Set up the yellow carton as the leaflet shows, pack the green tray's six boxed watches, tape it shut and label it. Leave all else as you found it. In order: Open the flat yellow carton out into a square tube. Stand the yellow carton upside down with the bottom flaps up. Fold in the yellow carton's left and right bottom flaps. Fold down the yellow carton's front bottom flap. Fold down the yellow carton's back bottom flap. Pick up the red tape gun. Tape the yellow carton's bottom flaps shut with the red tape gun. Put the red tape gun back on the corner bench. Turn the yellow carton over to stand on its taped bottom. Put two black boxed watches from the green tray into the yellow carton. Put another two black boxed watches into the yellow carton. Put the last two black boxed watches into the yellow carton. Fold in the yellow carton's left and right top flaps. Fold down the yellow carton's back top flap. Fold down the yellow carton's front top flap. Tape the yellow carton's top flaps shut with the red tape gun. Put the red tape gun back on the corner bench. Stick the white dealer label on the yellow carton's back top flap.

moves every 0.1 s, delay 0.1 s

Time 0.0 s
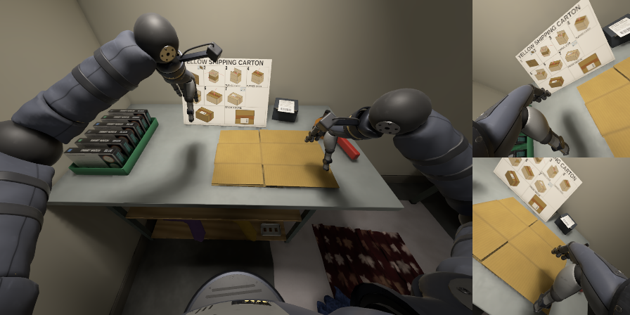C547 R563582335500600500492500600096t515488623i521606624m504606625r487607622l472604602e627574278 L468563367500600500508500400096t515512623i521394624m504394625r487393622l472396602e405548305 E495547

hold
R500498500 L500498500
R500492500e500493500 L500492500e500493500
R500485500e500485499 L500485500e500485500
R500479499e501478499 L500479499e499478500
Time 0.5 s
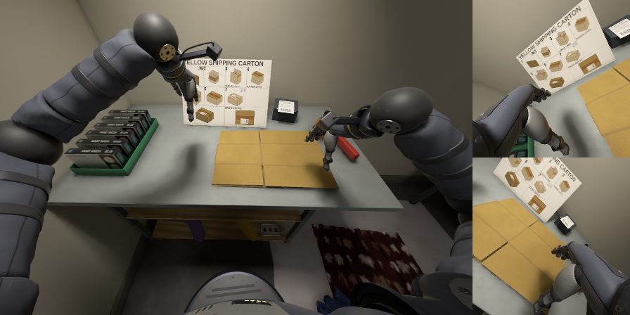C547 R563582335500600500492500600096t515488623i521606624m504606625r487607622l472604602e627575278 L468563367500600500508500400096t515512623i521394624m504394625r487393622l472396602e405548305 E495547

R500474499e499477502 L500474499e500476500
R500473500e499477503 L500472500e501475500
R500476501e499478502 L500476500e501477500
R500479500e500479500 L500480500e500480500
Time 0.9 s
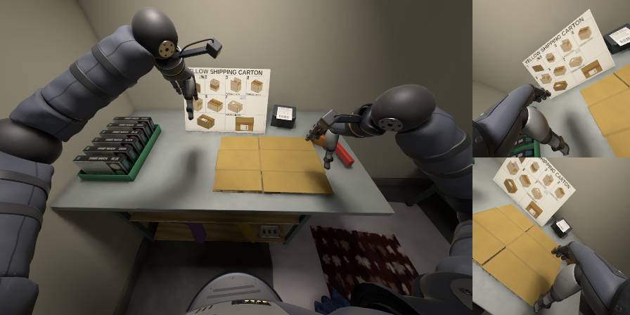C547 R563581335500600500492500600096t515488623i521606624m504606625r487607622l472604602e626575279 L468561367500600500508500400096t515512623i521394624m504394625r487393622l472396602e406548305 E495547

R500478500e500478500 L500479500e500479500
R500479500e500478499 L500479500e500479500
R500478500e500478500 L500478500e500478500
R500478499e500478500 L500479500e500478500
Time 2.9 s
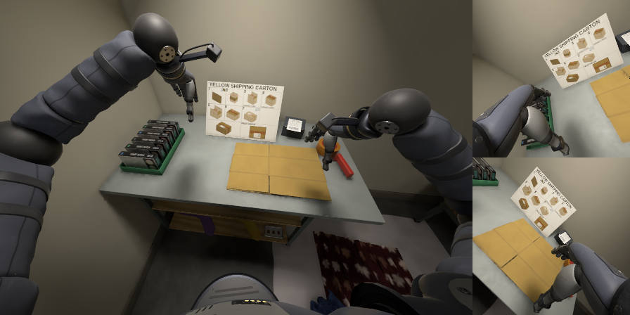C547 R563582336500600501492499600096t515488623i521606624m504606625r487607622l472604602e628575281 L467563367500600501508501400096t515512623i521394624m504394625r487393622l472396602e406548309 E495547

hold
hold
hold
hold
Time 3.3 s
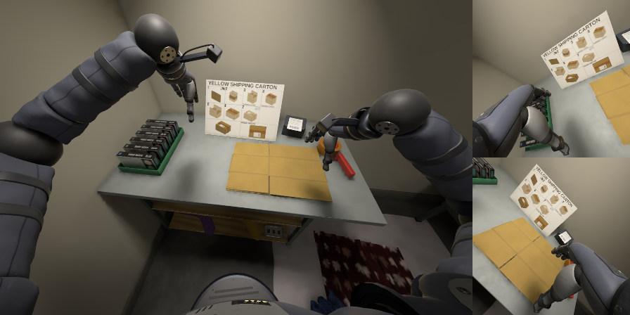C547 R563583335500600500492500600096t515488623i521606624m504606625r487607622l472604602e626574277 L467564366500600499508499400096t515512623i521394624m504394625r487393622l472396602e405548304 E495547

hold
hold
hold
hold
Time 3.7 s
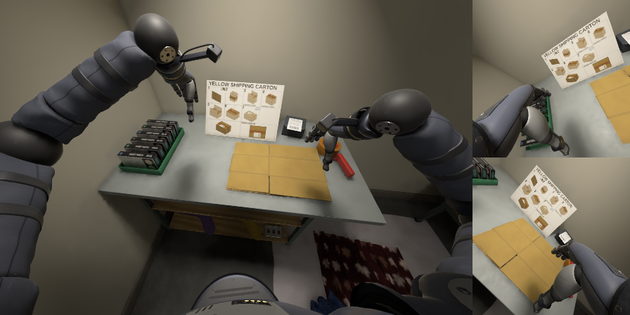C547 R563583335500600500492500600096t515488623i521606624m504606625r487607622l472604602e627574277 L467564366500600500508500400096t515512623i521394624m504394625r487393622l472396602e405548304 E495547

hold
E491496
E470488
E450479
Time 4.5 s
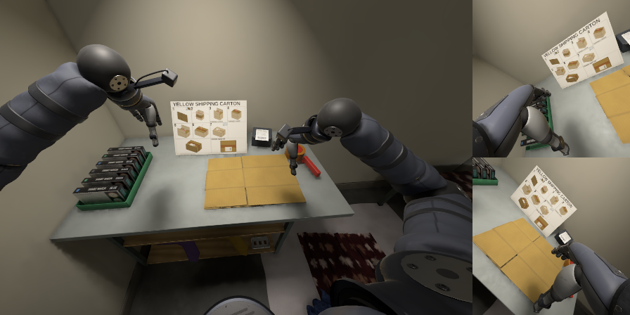C542 R539584345500600500470500595096t515488623i521606624m504606625r487607622l472604602e614576303 L439565355500600500530500405096t515512623i521394624m504394625r487393622l472396602e391549281 E482542

hold
hold
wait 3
Lt517491502i501493497m500497500
Lt548461497i502480490m500484497r499492498l499498499
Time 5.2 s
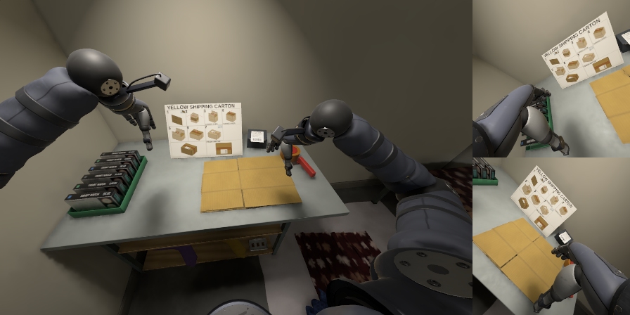C542 R536584346500600500468500595096t515488623i521606624m504606625r487607622l472604602e612576305 L436565353500600500532500405096t515512623i521394624m504394625r487393622l472396602e390550279 E481541

Lt560431479i504471482m500471491r498479491l496494496
Lt539411459i505469476m500462482r496474486l492488490
Lt500419455m500470481r496473481l490486487
Lt481449470r497483486l492487486
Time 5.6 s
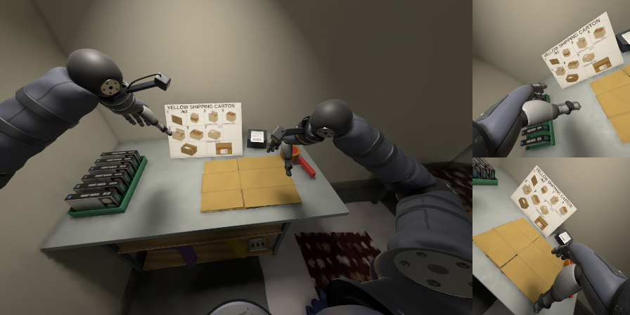C542 R536584346500600500468500595096t515488623i521606624m504606625r487607622l472604602e612576305 L436565353500600500532500405069t578450606i525367608m504365617r485374614l468391599e390550279 E481541

Lt480477488i501495494m501493492r498489489l495491490
Lt487492497
hold
Rt517509502i501507497m500503500r500501500 Lr500499499
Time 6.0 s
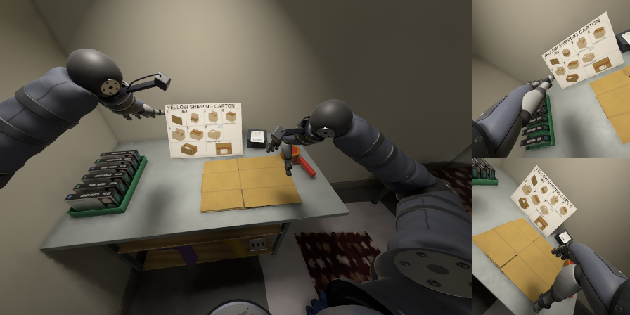C542 R536584346500600500468500595096t515488623i521606624m504606625r487607622l472604602e612576305 L436565353500600500532500405030t559399576i526360601m505347602r482356598l461380589e390550279 E481541

Rt548539497i502520490m500516497r499508497l499502499
Rt560569479i504529482m500529491r498521491l496506496 Lt500499499
Rt539589459i505531476m500538481r496526486l492512490
Rt500581455m500530481r496527481l491514487
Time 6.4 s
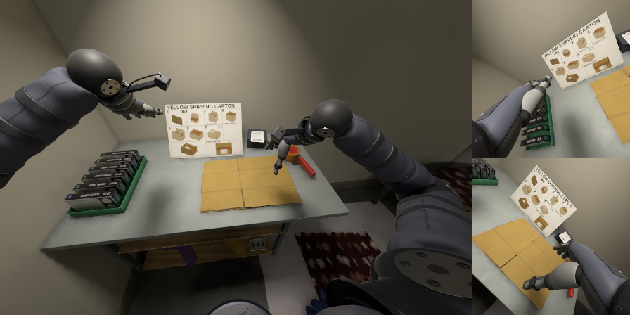C542 R536584346500600500468500595087t561520621i523623616m504622623r487616619l471606601e612576305 L436565353500600500532500405028t556397575i526360601m505347602r482355597l461380589e390550279 E481541

Rt481551470m501516488l492513486
Rm501507493r499510491l495509490
Rt488508497i500504495r499505495 Lt501500500
R501501503502499499500t493504499 L500501500500500499500
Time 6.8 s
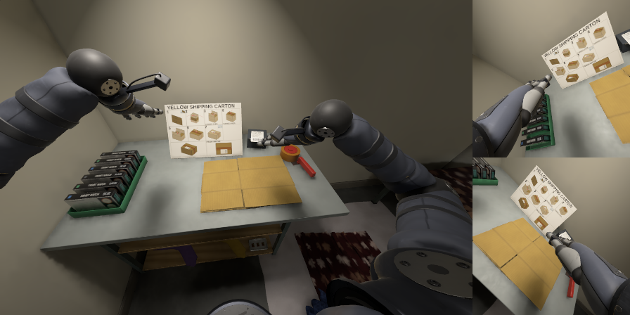C542 R536584346500600500468500595031t562600577i526640602m504651604r483642600l462619590e612576305 L436565353500600500532500405027t556396574i526360601m505347602r482355597l461380588e390550279 E481541

R506508517509491495500 L500506503498497494500
R512516531517484490500t498501500 L500512505496495489500t497499500
R514519535521480487500t502500499 L501515507496494487500t496499500
R512518531522479486500t502500499 L501515507496494487500t497499500
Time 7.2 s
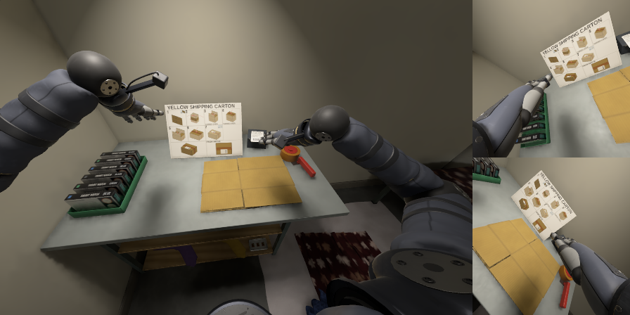C542 R539588353507599513457491590029t556603576i526640601m505653602r482645597l461620589e616576301 L437568354508600497535494406028t557396574i526360601m505347602r482355597l461380588e391552279 E481541

R509516526521479485500 L500515506496494486500t502501500
R507515522521479484500 L500514505496494486500t502501500
R505513518521479484500 L499515505496494486500i500497496
R505512515520479484500t498501500 L500515506496494486500
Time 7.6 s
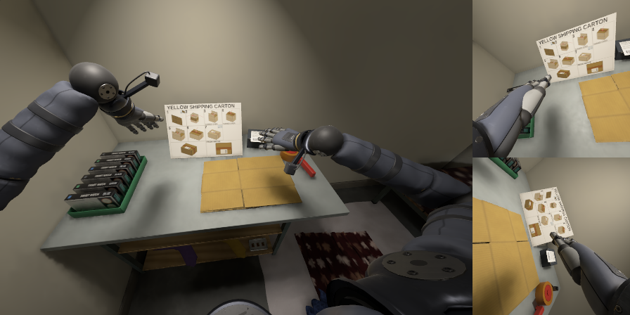C542 R544594366519587545429480568029t557603575i526640601m505653602r482645597l461620589e623571293 L438574357528596492540481411028t555396574i526360601m505347602r482355597l461379588e391558279 E481541

R504511512520479483500 L500514506496495486500
R503510510519479483500 L501514506496495486500
R502509508519479483500t501500500 L500514505496494486500
R501507506519479483500 L500513505496494486500
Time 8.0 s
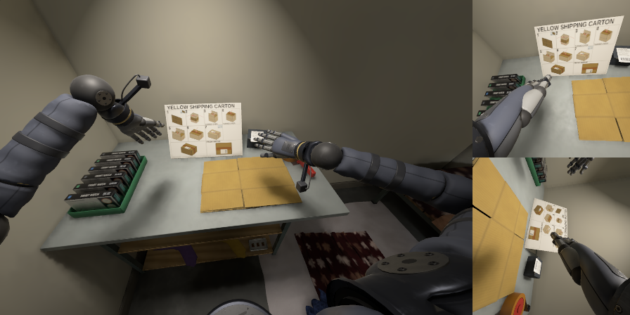C542 R546598373519565574408486537028t556604575i526640601m505653602r482645597l461620589e627565287 L439580359548587489542467416028t555396574i526360601m505347602r482355597l461379588e391564278 E481541

R501507504518479483500 L501513505496495486500
R502506504518479483500t499500500 L501514505496495486500
R502506503518479483500t498501500 L501514505496494486500
R501506502517479482500 L501513504495494486500l500498497
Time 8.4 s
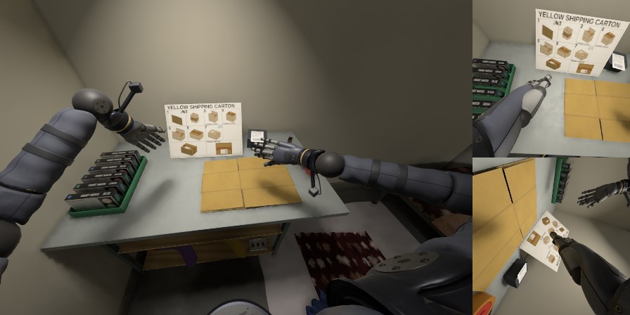C542 R546600376507538592400505505029t558603574i526641601m505653602r482645597l461620589e629559285 L440585362566574489540453421028t555396574i526360601m505347602r482355597l461379588e392570278 E481541

R501505501517479482500t499500500 L501513504495495486500
R501504501518479482500 L501512504496495487500
R502505501517479482500 L501513504496494487500l499498497
R503503501517479482500t500501500 L501513504496494486500
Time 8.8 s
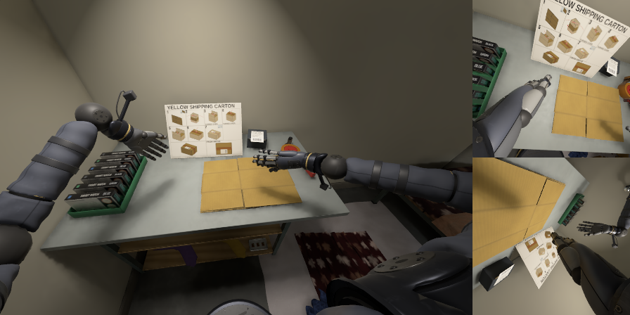C542 R545601376484515598408534480028t556604574i526641601m505653602r482645597l461620588e629557284 L441590363580559490535440428028t555396574i526360601m505347602r482355597l461379588e393576277 E481541

R503502501517479482500 L501513504496494486500
R502503500517479482500 L501512504496494486500e501512495
R503503500516479482500 L501512503495494486500
R503502501516479482500t501500500 L501512503496494486500
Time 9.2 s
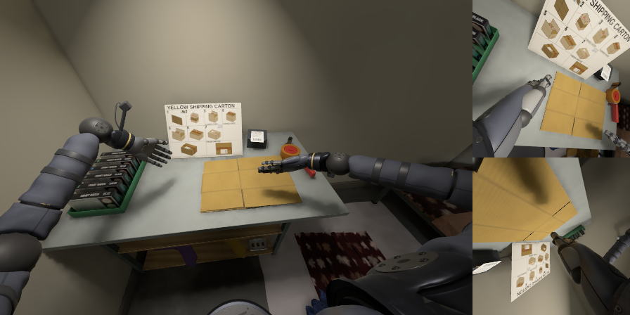C542 R545602376456499590430563466028t556604574i526641601m505653602r482645597l461621588e629557284 L442595365591541494528429435028t555396574i526360601m505347602r482355597l460379588e394582275 E481541

R503501502517479482500t501500500 L501512503496494486500
R504501502517479482500 L501513503496494487500
R505500502516479481500t501500500 L502512503495494487500
R504501502516479481500t500499500l499502497 L503512503495494486500
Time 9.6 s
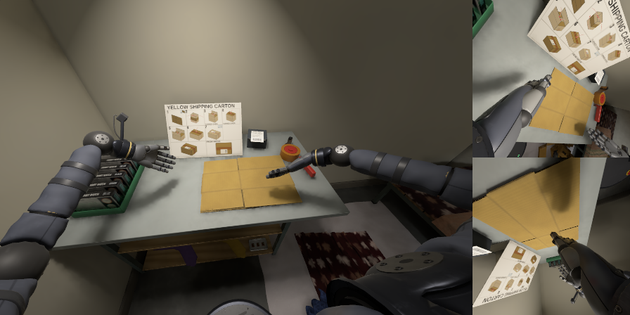C542 R546603376429495570461586467028t557604574i526641601m505653602r482645597l461621588e628560285 L442599367598521501518420442028t555396574i526360601m505347602r482355597l460379588e395588273 E481541

R505501503516479481500t499500500 L502512503496494486500
R505501504516480481500t497501500 L501512503496494486500
R506500505517480480500t492503500 L501512502496494486500
R506500505517481479500t495502500 L502512502496494486500
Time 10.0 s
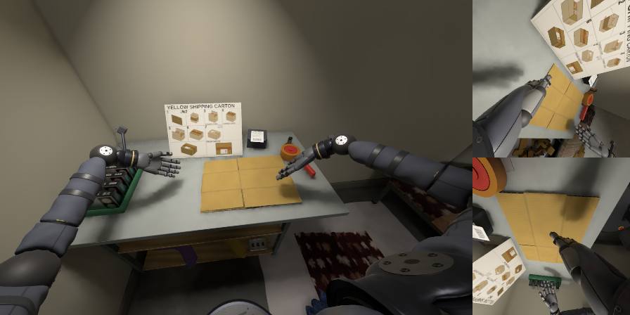C542 R547604376411505545497598482029t557603574i526641601m505653602r482645597l460620588e626564288 L443604369600501508505414449028t555396574i526360601m505347602r482355597l460379588e398594271 E481541

R507500506516482479500t501500500 L503512502495494487500
R508501506516482478500 L503511503495494487500
R509502507516483477500 L503512503496495486500
R510502509516485477500 L502512502496495486500
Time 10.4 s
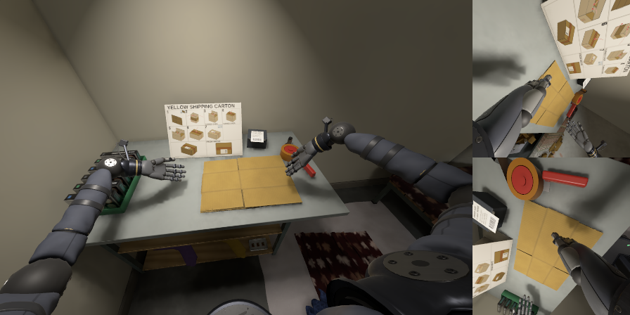C542 R550605378406526522529595510028t555604574i526641601m505653602r482645597l460620588e624568292 L444608370597483518492411455028t555396574i526359601m505347602r482355597l460379588e402600269 E481541

R511502510517486476500t501499500 L502512502496494486500
R512502510516488477500 L502511502496494487500
R508502506510493485500t500500501 L502507501497497492500
R502501502
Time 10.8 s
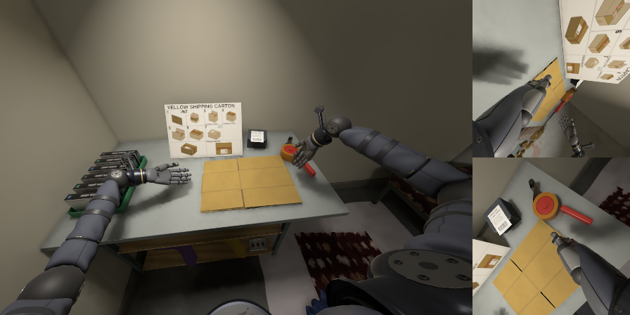C542 R556607381417554513554574539028t556604574i526641601m505653602r482645597l460620588e622568295 L445612371590465527477411459028t555396574i526359601m505347602r482355597l460379588e406606267 E481541

hold
L501499500500500500500
R500502500 L500500500
R500514500 L499505500
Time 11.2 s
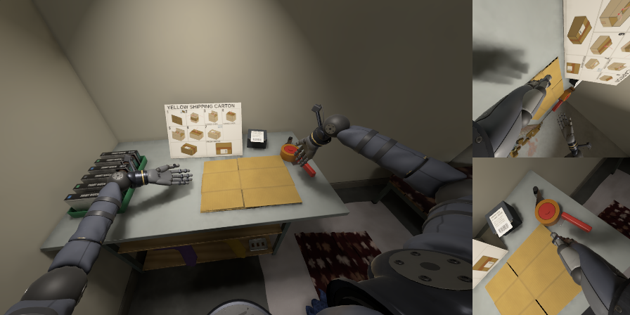C542 R556607382419557513557570543029t556604575i526641600m505653602r482645597l460620588e622569295 L445613372589463528476412460028t555396574i526359601m505347602r482355597l460379588e407606267 E481541

R500527500 L498510500
R500534500 L498513501
R500535501 L497513501
R500535501 L497513501
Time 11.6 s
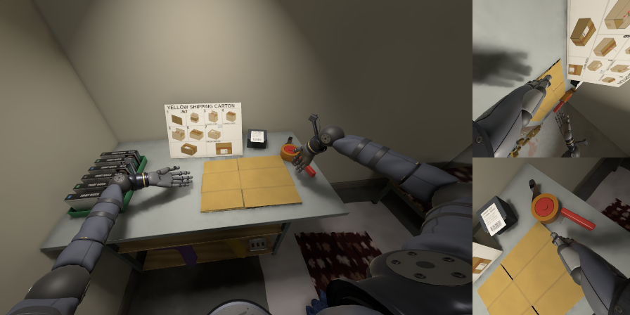C542 R556618382419557513556571543029t556604575i526641600m505653602r482645597l460620588e621571295 L445617372589463528476412460028t555396574i526359601m505347602r482355597l460379588e408607268 E481541

R500533500 L497513501
R500525499 L498512500
R500515500 L499510500
R500510500 L500510500
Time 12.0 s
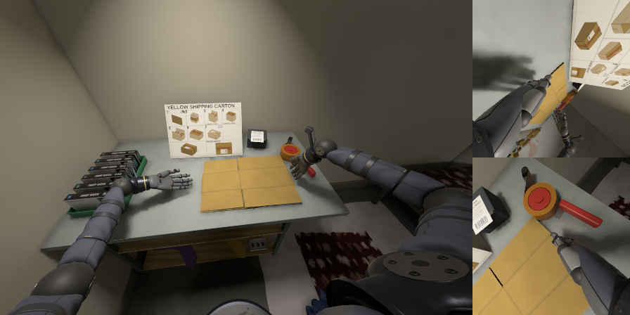C542 R556631382419557513556571543029t556604575i526641600m505653602r482645597l460620588e620575295 L443622372589463528476412460028t555396574i526359601m505347602r482355597l460379588e410606269 E481541

R500509500 L500509500
L500506500
R500502500
Ll500498497
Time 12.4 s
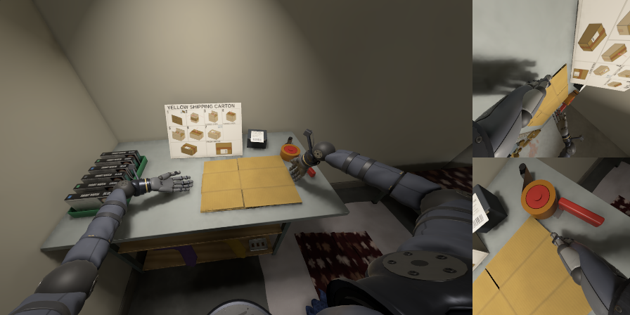C542 R556633383419557513557570543028t555604575i526641600m505653602r483645598l460620588e620577295 L443625372589463528476412460028t555396574i526359600m505347602r482356598l460379587e411606271 E481541

Lm499500500
Lm499501501
hold
Lm500499500
hold
Lr500499499
L500501501m501500500
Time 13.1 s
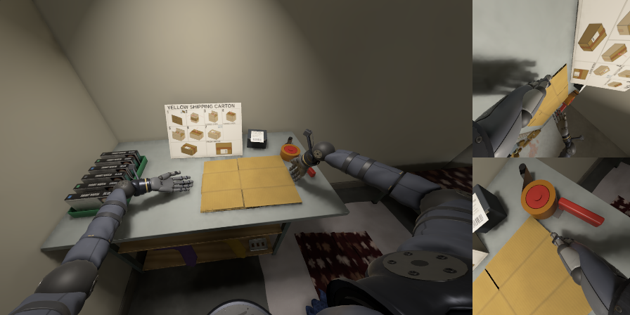C542 R556633383419558513557570543028t555604575i526641600m505653602r483645598l460620588e619577295 L444625372589463528476412460028t555396574i526359600m504347603r482356598l461379588e411606271 E481541

Rr498500499 Lm500501501
hold
R498499500500500504500 L501500500m500499498r500498498
R493495499499500509500r498499501 L501499500
R493493498498500514500r498500500 L501499500
